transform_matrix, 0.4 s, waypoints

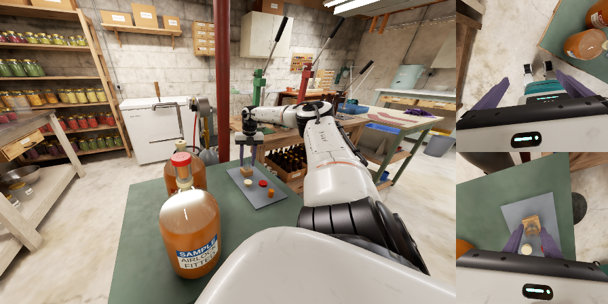R 370 -700 78, 0 0 -100, -85 -53 0, 45. L 301 52 422, 0 0 -100, 0 -100 0, 128. Base. Head -59 28. Camera 116 -78 496, 45 -76 -47, -86 -51 0
right matrix: 0.528 -0.849 0.001 0.370 -0.849 -0.528 -0.003 -0.700 0.003 0.000 -1.000 0.078; gripper: 0.045
left matrix: 1.000 0.001 0.001 0.301 0.001 -1.000 -0.002 0.052 0.001 0.002 -1.000 0.422; gripper: 0.128
base: 0.000 0.000 0.000
head: -1.037 0.488

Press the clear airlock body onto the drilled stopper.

right matrix: 0.528 -0.849 0.002 0.370 -0.849 -0.528 -0.003 -0.700 0.003 0.000 -1.000 0.084; gripper: 0.025
